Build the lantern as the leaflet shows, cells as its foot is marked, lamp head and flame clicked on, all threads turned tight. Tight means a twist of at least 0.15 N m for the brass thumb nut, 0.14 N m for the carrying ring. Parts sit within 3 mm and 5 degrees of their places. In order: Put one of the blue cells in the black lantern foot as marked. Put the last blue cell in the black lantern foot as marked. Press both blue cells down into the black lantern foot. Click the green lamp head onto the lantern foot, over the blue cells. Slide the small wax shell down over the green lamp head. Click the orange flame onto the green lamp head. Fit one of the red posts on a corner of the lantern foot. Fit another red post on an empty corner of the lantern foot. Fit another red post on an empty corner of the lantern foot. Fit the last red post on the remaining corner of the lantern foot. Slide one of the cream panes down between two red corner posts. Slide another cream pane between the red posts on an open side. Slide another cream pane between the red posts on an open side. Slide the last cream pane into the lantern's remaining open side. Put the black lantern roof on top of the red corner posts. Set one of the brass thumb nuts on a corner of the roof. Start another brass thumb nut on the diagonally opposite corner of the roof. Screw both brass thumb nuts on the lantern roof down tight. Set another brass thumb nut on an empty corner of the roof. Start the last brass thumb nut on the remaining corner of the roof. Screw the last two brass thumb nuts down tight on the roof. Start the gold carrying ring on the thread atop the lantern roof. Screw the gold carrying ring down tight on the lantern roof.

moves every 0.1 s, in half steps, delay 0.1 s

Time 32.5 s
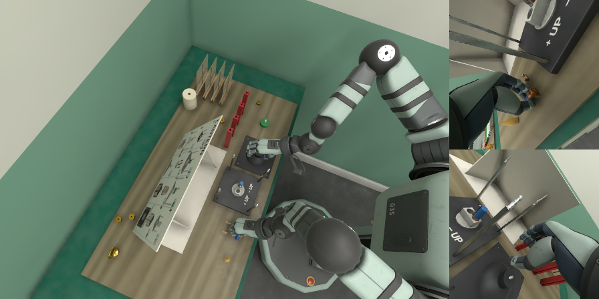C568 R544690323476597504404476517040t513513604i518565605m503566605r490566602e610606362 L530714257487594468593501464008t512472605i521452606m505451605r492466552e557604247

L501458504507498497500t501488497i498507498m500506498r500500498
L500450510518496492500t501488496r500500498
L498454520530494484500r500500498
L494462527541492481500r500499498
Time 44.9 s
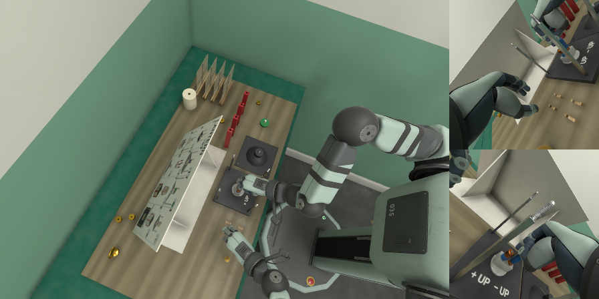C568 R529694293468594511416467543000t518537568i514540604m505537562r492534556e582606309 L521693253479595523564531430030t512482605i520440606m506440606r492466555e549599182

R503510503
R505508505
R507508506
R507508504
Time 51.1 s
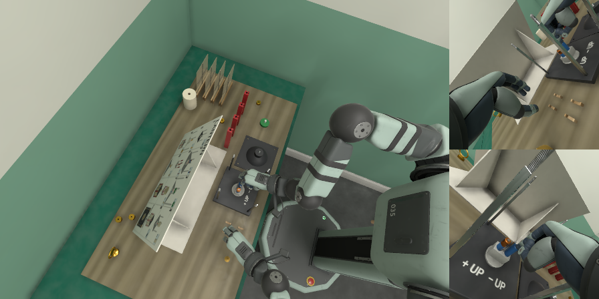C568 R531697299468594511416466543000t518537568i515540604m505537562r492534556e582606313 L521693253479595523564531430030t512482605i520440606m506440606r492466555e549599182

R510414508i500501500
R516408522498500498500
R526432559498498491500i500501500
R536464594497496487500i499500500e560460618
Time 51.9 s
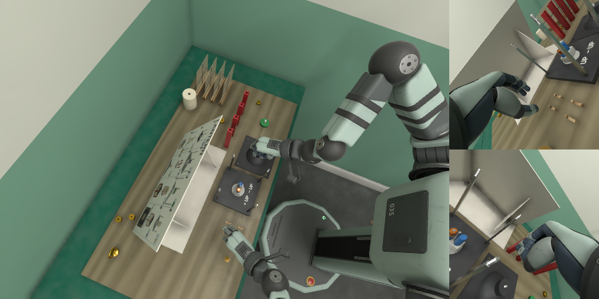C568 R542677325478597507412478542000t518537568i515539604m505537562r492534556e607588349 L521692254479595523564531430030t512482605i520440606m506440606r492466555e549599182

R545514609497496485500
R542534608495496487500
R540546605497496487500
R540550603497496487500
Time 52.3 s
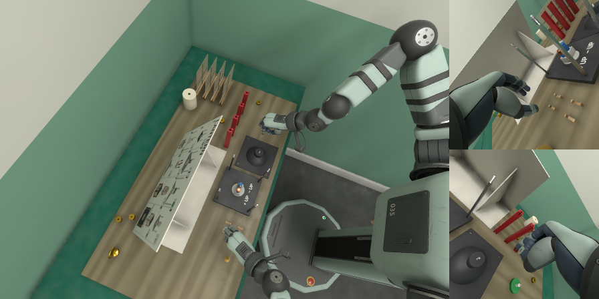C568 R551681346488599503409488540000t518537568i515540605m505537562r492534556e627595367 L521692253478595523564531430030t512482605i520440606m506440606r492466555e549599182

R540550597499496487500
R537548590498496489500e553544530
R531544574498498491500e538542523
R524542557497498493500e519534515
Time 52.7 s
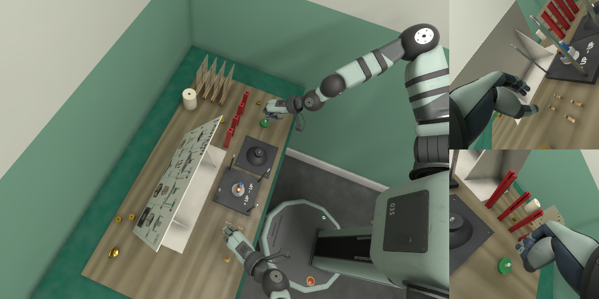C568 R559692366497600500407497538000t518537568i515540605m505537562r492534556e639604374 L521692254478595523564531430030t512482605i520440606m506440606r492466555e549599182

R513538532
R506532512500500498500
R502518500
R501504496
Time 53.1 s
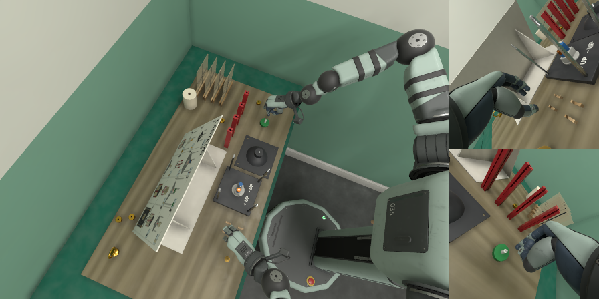C568 R562700372499600499407500537000t518537568i515540605m505537562r492534556e639608375 L521692254478595523564531430030t512482605i520440606m506440606r492466555e549599182

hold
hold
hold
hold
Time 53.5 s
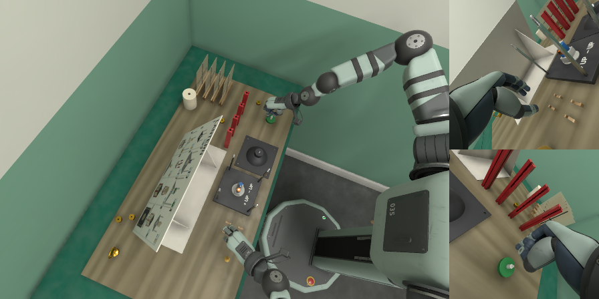C568 R562700372499600500407500537000t518537568i515540605m505537562r492534556e639608375 L521692254478595523564531430030t512482605i520440606m506440606r492466555e549599182

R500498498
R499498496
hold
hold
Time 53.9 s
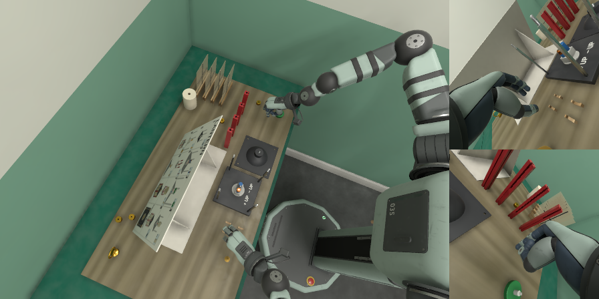C568 R561700372499600500407499537000t518537568i515540605m505537562r492534556e639608375 L521692254478595523564531430030t512482605i520440606m506440606r492466555e549599182

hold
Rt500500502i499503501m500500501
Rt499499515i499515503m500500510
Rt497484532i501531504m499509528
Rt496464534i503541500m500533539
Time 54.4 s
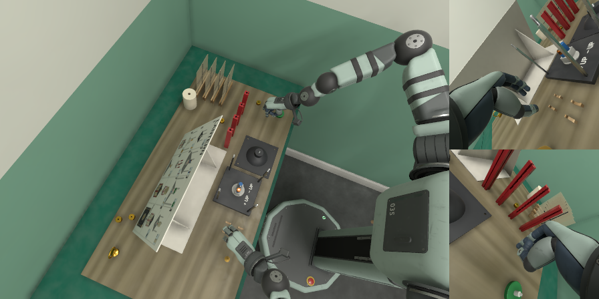C568 R561700372499600500407500537000t517535583i514552608m505537574r492534556e639608375 L521692254478595523564531430030t512482605i520440606m506440606r492466555e549599182

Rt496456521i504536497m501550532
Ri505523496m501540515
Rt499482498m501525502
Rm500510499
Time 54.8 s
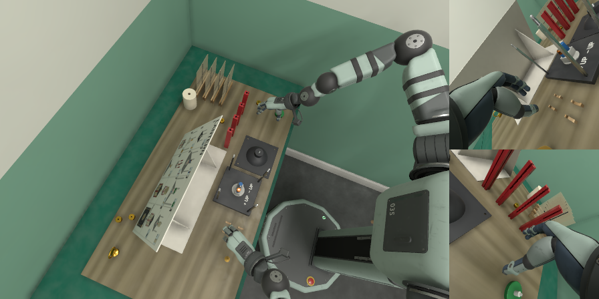C568 R561700372499600500407500537080t513493604i519587605m505584605r492534556e639608375 L521692254478595523564531430030t512482605i520440606m506440606r492466555e549599182

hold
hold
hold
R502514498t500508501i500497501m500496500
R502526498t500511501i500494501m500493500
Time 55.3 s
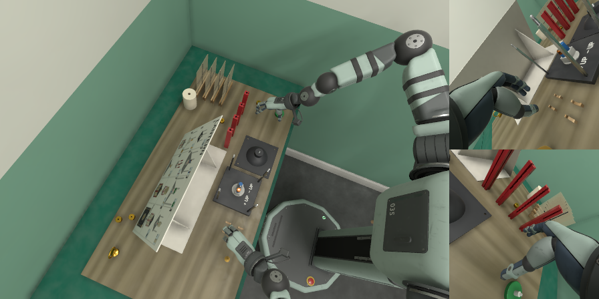C568 R561700372499600500407499537081t513490603i520589604m505589605r492534556e638608375 L521692254478595523564531430030t512482605i520440606m506440606r492466555e549599182

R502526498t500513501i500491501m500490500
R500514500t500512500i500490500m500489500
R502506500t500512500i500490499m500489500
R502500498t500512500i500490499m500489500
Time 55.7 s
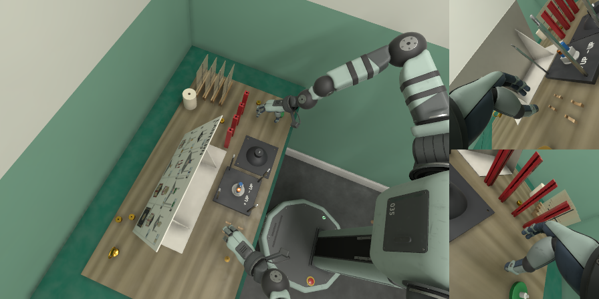C568 R561705372499600500407500537060t513505604i520577606m505577605r492534556e637610375 L521692254479595523564531430030t512482605i520440606m506440606r492466555e549599182

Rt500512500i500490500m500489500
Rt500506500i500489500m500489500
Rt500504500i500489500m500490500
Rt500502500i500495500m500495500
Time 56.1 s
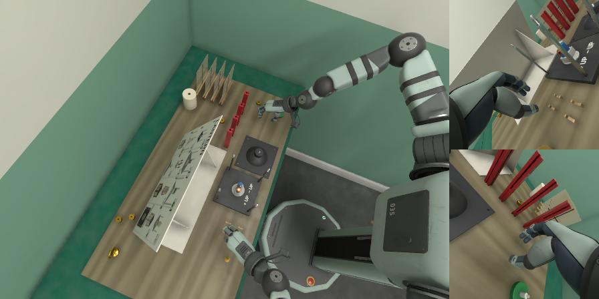C568 R561705372499600500407500537035t513516604i520564605m505564605r492534556e637610375 L521692254478595523564531430030t512482605i520440606m506440606r492466555e549599182

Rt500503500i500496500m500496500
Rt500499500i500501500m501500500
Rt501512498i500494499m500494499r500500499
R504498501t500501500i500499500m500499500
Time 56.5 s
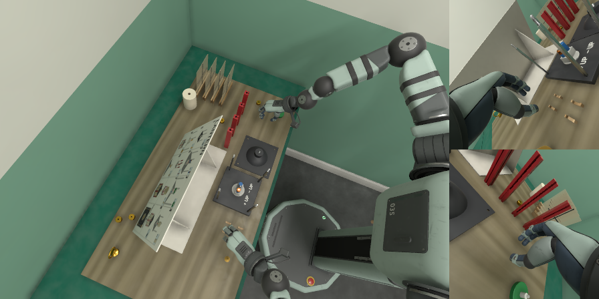C568 R561705372499600500407500537027t513519604i520560605m505559605r492534556e637610375 L521692254478595523564531430030t512482605i520440606m506440606r492466555e549599182

R515494507t501509498i500496499m500496499
R529490519t499496501i500501501m500502501
R544482530
R558478542
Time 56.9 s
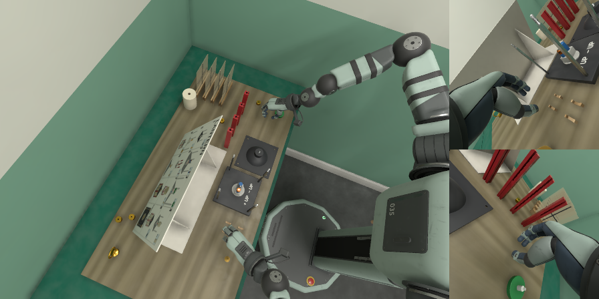C568 R566703375499600500407499537023t513522604i520558605m505558605r492534555e644610376 L521692254479595523564531430030t512482605i520440606m506440606r492466555e549599182

R566478545t500498500
R566482545e598536503
R546502531
R525524516
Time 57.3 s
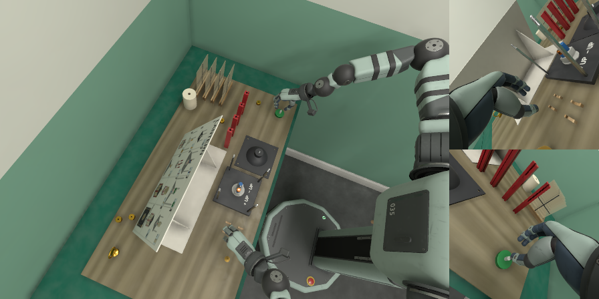C568 R578701384499600499407499537026t513520604i520558606m505559605r492534555e662617377 L521692254478595523564531430030t512482605i520440606m506440606r492466555e549599182

R511528507
R502518500
hold
hold
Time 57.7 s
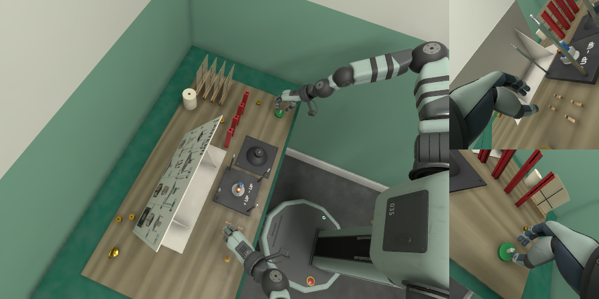C568 R579705385499600499407500537026t513520604i520558606m505559605r492534555e661617377 L521692254479595523564531430030t512482605i520440606m506440606r492466555e549599182

hold
hold
hold
R502510498t500501501i500497500m500498500
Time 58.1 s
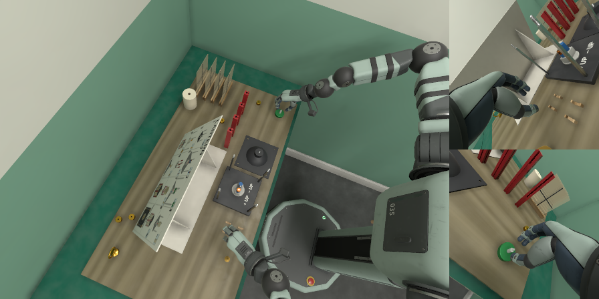C568 R579705385499600499407499537026t513520604i520558606m505559605r492534555e662617377 L521692254478595523564531430030t512482605i520440606m506440606r492466555e549599182

R502522498t500504501i500494500m500495500
R504528499t500505500i500494500m500494500
R502526498t500506500i500494500m500494500
R503520497t500506500i500494500m500494500
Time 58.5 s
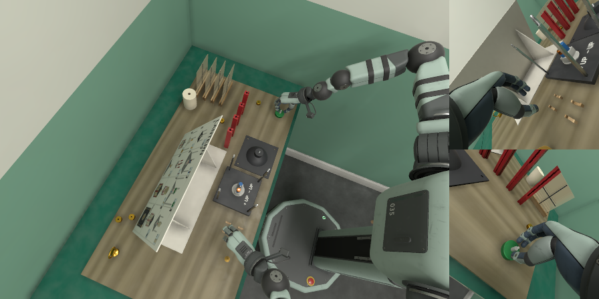C568 R580710385499600499407500537016t513524605i520552606m505553606r492534555e658618378 L521692254478595523564531430030t512482605i520440606m506440606r492466555e549599182

R500514498t500505500i500494500m500494500
R500506498t500506500i500493500m500494500
Rt500506499i500493499m500494499
Rt500507499m500494499
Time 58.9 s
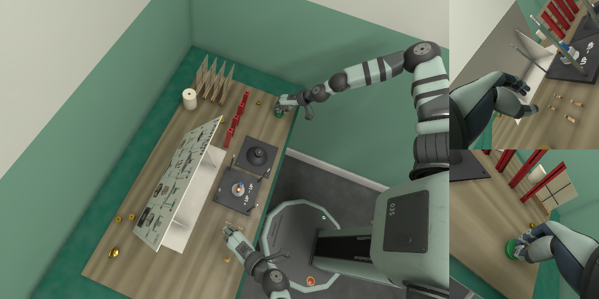C568 R579712385499600499407499537003t513530605i520545606m505546606r492534555e657618378 L521692254478595523564531430030t512482605i520440606m506440606r492466555e549599182

Rt500503499i500497499m500499499
Rt500506498i499497499m500498499
Rt501509497i498496498m500497498r500500498
hold
Rm500496498r500500498
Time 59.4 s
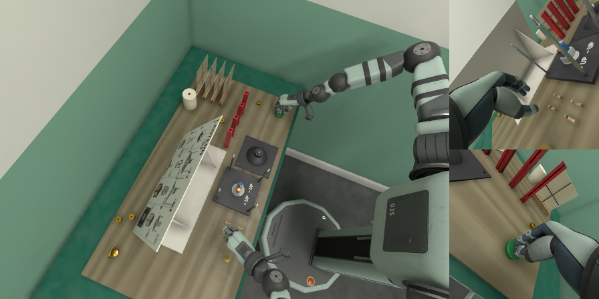C568 R579712385499600499407500537001t513531605i520544605m505546605r492534553e657618378 L521692254478595523564531430030t512482605i520440606m506440606r492466555e549599182

Ri499495499r500500498
hold
R502498498r500500498
R502488498
R500474498r500500498
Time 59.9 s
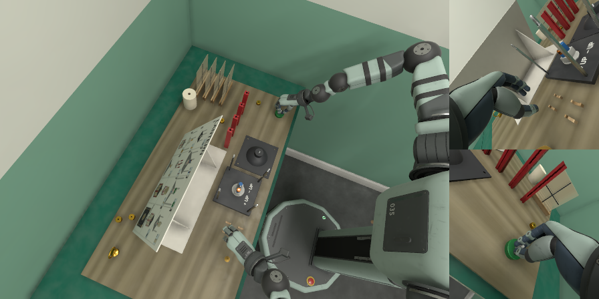C568 R580712385499600499407500537001t513531605i520543606m506545605r492534551e658618378 L521692254478595523564531430030t512482605i520440606m506440606r492466555e549599182

R495456487
R486448470
R471448444502502500500r500501498
R458452421502506498500
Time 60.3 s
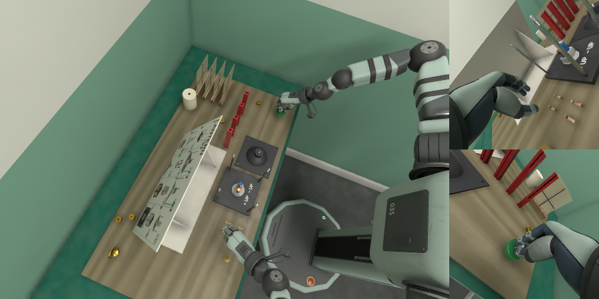C568 R577704381499600499407499537001t513531605i520543606m506545605r492534550e658614377 L521692254478595523564531430030t512482605i520440606m506440606r492466555e549599182

R450456405500506498500
R447456400498506500500e402444478
R447454400e399446467
R448454400500506500500e393444456
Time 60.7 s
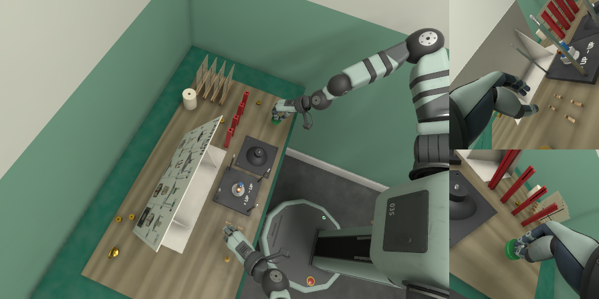C568 R567694362500600500409500541001t513531605i520543606m506545605r492535548e638602373 L521693254479595523564531430030t512482605i520440606m506440606r492466555e549599182

R448454400500506500500
R447454398500506500500
R447454400500506500500
R448454400500506500500
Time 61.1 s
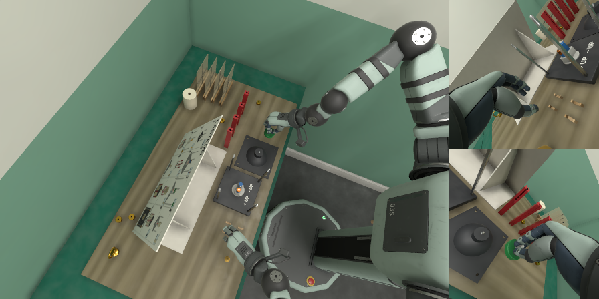C568 R556685342500600500410500544001t513531605i520543606m506545605r492535548e617590359 L521692254478595523564531430030t512482605i520440606m506440606r492466555e549599182

R448452402500506502500
R448452402500506502500
R448454402500506500500
R448454400500506500500e450486411
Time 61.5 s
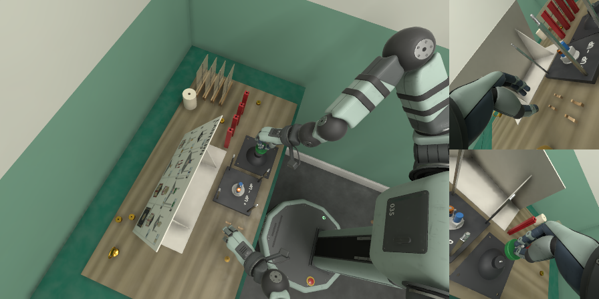C568 R544675322499600501412499548001t513531605i520543606m506545605r492535548e603583339 L521692253478595523564531430030t512482605i520440606m506440606r492466555e549599182

R448456400500506502500
R450464405500506502500
R456504421500504500500
R468550440
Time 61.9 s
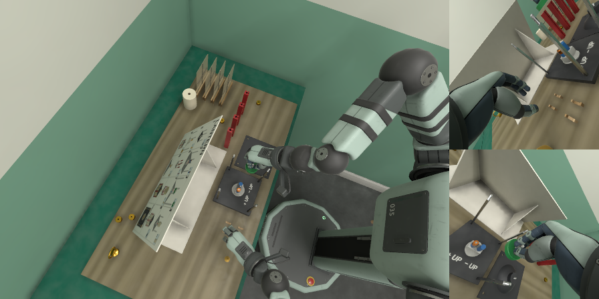C568 R533667302499600501415499552001t513531605i520543606m506545605r492535548e594583321 L521692253478595523564531430030t512482605i520440606m506440606r492466555e549599182

R484580470
R495586493
R503576503
R505558503500500502500
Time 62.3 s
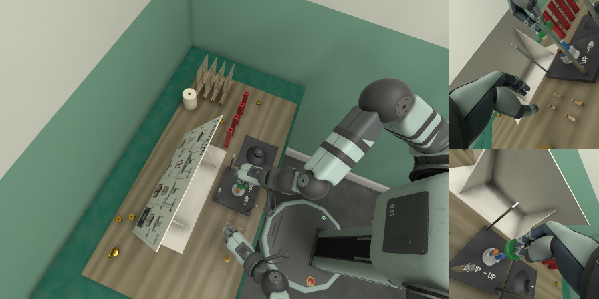C568 R529684296500600501415499552001t513531605i520543606m506545605r492535548e587594315 L521693253479595523564531430030t512482605i520440606m506440606r492466555e549599182

R504534501
R502518500
R502508500
hold
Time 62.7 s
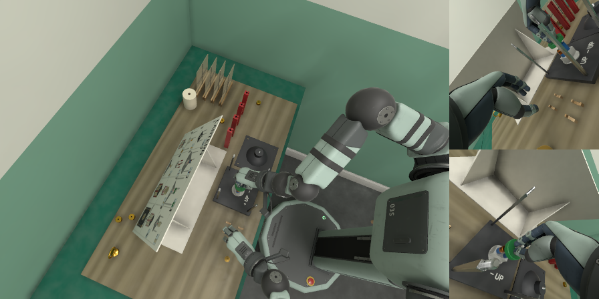C568 R529691296499600501415499552001t513531605i520543606m506545605r492535548e585597314 L521692253479595523564531430030t512482605i520440606m506440606r492466555e549599182

hold
hold
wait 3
R503498503
R503498505
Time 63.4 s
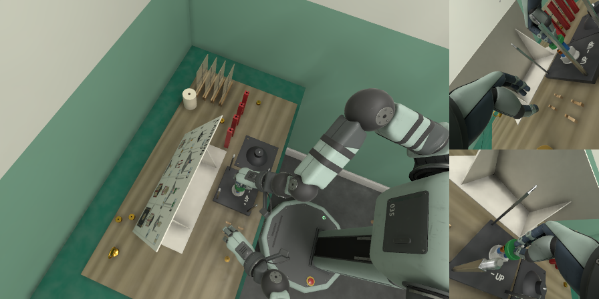C568 R529691296499600501415499552001t513531605i520543606m506545605r492535548e585597315 L521692253479595523564531430030t512482605i520440606m506440606r492466555e549599182

R503498503
hold
hold
R504498501498500502500
R505498503495500503500
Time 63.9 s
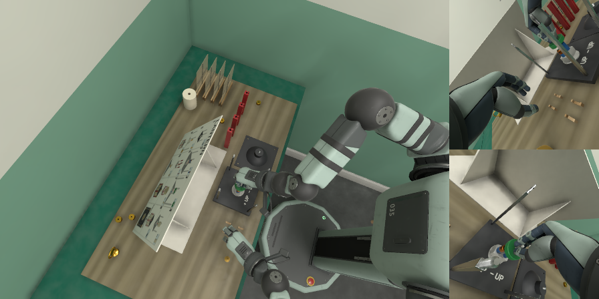C568 R529691296499600500415499552001t513531605i520543606m506545605r492535548e585597315 L521692253479595523564531430030t512482605i520440606m506440606r492466555e549599182

R505500503
R503504503
R504506501
R502506500
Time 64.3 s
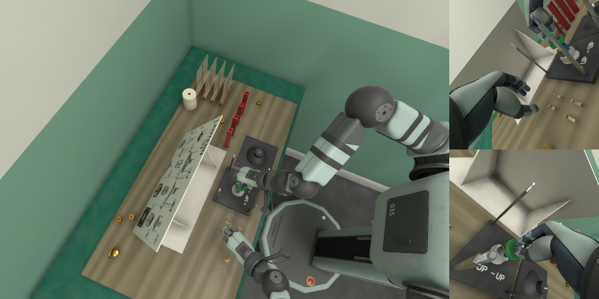C568 R530692296498600499415499552001t513531605i520543606m506545605r492535548e585597316 L521692253479595523564531430030t512482605i520440606m506440606r492466555e549599182

hold
hold
Rt502508498m499496498
hold
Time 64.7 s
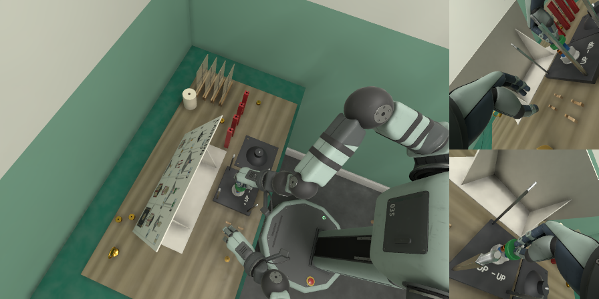C568 R530692296498600499415499552000t513531605i520543606m506545605r492535548e585598316 L521692253479595523564531430030t512482605i520440606m506440606r492466555e549599182

hold
R503502503
R503506503
R503510503
